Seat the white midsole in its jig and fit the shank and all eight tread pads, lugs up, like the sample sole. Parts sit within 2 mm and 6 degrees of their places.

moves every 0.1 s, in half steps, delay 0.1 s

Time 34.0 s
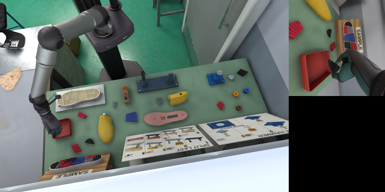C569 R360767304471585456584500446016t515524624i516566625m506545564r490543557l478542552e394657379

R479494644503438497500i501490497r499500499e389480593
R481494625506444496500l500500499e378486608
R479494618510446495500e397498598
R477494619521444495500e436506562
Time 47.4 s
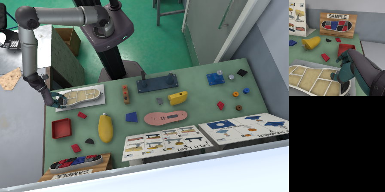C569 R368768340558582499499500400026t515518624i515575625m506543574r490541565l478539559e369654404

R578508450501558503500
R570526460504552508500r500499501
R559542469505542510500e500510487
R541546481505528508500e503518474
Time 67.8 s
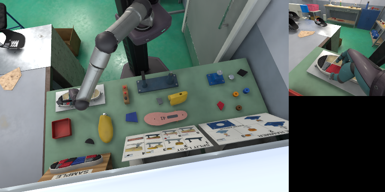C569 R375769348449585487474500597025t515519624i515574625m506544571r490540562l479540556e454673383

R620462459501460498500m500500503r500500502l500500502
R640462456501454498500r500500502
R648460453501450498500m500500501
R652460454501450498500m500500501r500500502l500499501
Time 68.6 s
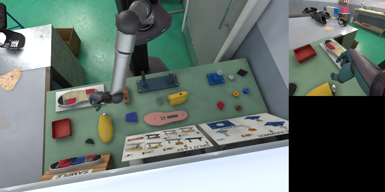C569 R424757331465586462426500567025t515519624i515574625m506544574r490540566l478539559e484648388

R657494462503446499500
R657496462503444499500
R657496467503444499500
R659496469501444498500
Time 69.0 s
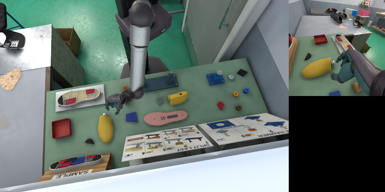C569 R452756324480587454408500540025t515519624i515574625m506544574r490540566l479539560e496644392

R658496476501442498500
R660494478500442500500
R661496485500440500500
R662496490502440501500
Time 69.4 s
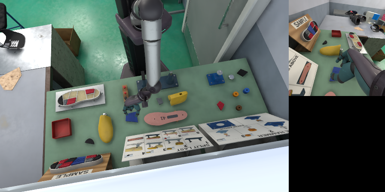C569 R480756319497587451400500506025t515519624i515574625m506544574r490540566l479539560e505641397

R662496496503440499500e549488529
R661496502503440499500
R658496510503438499500
R658494516502438501500
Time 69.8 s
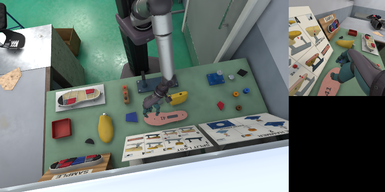C569 R509755319514588454405500470025t515519624i515574625m506544574r490540566l479539560e513639401

R657494525502436501500
R659496532500436500500
R656496541500438500500
R653496547502438501500
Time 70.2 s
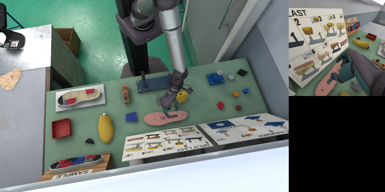C569 R537755325529588463422499437025t515519624i515574625m506544574r490540566l479539560e519638406

R652496555502438501500
R649496560502438501500
R648496568502438501500
R644494573500438500500
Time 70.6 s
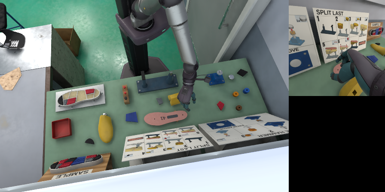C569 R564754335539589477450500413025t515519624i515574625m506544574r490540566l479539560e523637410

R642494578500440500500
R638496583500440500500
R636496587502440501500
R635496591502442501500
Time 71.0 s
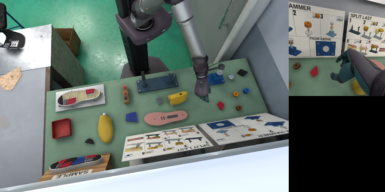C569 R589754350544590493484500401025t515519624i515574625m506544574r490540566l479539560e528637413

R633494595500442500500
R630494598500442500500
R627494601500444500500
R624500602499444502500
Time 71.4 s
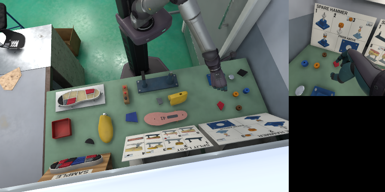C569 R614754369542590510523500403025t515519624i515574625m506544574r490540566l479539560e533639416

R620522602499446502500
R615548598500450500500
R608572594500452500500
R601580589500454500500
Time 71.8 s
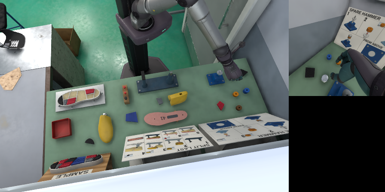C569 R632761385537591521548500412025t515519624i515574625m506544574r490540566l479539560e543647415

R590578578500460500500
R575568568500466500500
R551556547499478497500
R530542528499486497500
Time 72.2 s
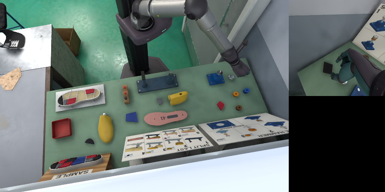C569 R646773398531591528566501425025t515519624i515574625m506544574r490540566l479539560e552661413

R511526511
hold
R499502502
hold
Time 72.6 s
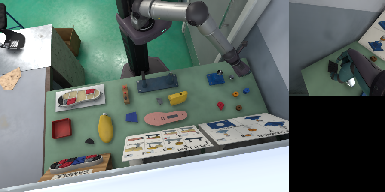C569 R648777399531591528568500427025t515519624i515574625m506544574r490540566l479539560e553665411

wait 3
R494498498
hold
hold
R496496500
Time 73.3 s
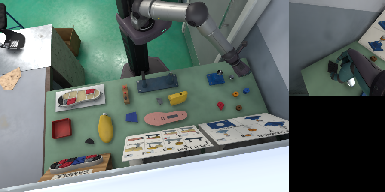C569 R647777399531591528568500426025t515519624i515574625m506544574r490540566l479539560e552665410

hold
hold
hold
R501502492t500494500i500506500
R507506488500498500500t500489500i500511500
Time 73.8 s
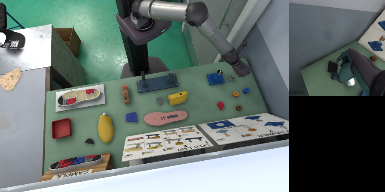C569 R647777399531591528568500426026t515518624i515575625m506544574r490540566l479539560e552665410

R510518491
R512530502
R510534508
R508530512
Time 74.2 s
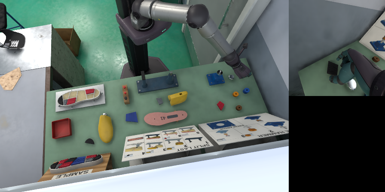C569 R650781398531591529568500427041t515508624i515585625m506544574r490540566l479539560e555669410

R504518508
hold
hold
R497498501
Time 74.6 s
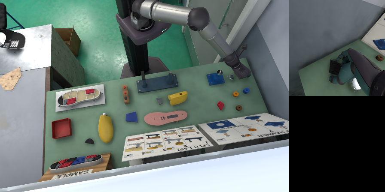C569 R651784399531591529568500427041t515508624i515585625m506544574r490540566l479539560e555672409

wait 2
Rt500514500i500488500
hold
Ri500488500
Rt500502499i500497499
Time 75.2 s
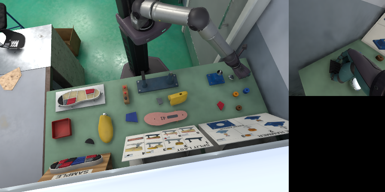C569 R651784399531591529568500427027t515518624i515576625m506544574r490540566l479539560e556672410

Rt500506499i501493499m500500498r500501498l500500498
Rt500510498i501489498m500500497r500500497
R496486499i501490498l501500497
R494466498500502500500t501513498i501489498m500500497r500500497
R480442486500506500500m500500497r500500497l501500498
R455426466500512500500m500500497r500500497l500500498
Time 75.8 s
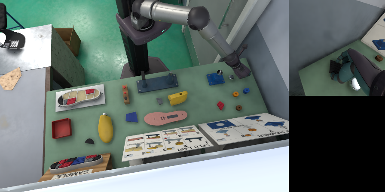C569 R650781399531591529568500427026t515518624i515574625m506544570r490540563l479539557e555667411

R428414441500520500500m500500497r500500497l500500498e446418497
R409408423500526500500e433410496
R397406417500530500500m500500497r500501497l500501498e430408506
R390408412500530500500
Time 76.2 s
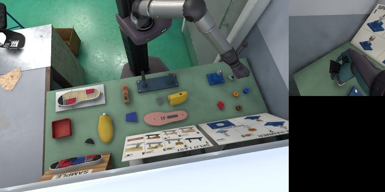C569 R639766388534591524559500419026t515519624i515574625m506544567r491540560l479540554e544652411

R382426409500532500500m500500497l500501498
R374454404502536501500
R368482402502538501500m500501498r499501499l500501498
R364496402500538500500
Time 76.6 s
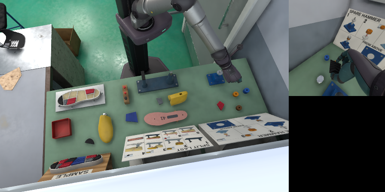C569 R616755370539591516538500408026t515519624i515574625m506544564r490541557l479541552e531642410

R362502406500538500500
R360504407500538500500r500501499
R358504413500538500500
R354504416499540502500
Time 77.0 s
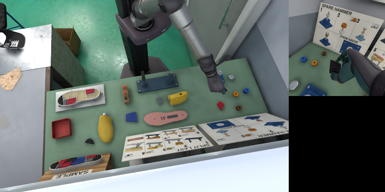C569 R596755355542590508519500402026t515519624i515574625m506545563r490542556l478542551e518640403

R352504421499540502500
R348506426500542500500e436494483
R346506432500542500500e434496482
R343506439500542500500
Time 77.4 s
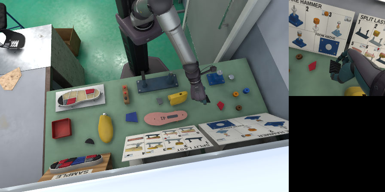C569 R571756340542591498495500400026t515519624i515574625m506545563r490542556l478542551e507638400

R342504448500540500500
R340504455500540500500
R337506463499542502500
R334506470499542502500
